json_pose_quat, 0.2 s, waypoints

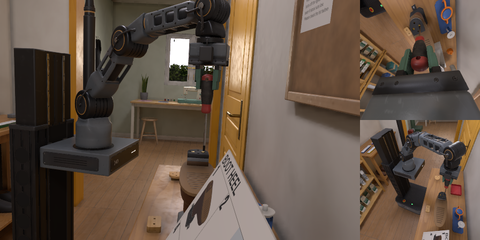R 537 -275 376, 1 -1 -100, 100 -8 1, 31. Base. Camera 637 -1035 390, -21 97 -14, 97 22 5
{"arm": {"position": [0.537, -0.275, 0.376], "rotation": [0.006, 0.733, 0.680, -0.001], "gripper": 0.031}, "base": [0.000, 0.000, 0.000]}

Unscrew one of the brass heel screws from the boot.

{"arm": {"position": [0.536, -0.275, 0.377], "rotation": [0.006, 0.867, 0.498, 0.000], "gripper": 0.021}}
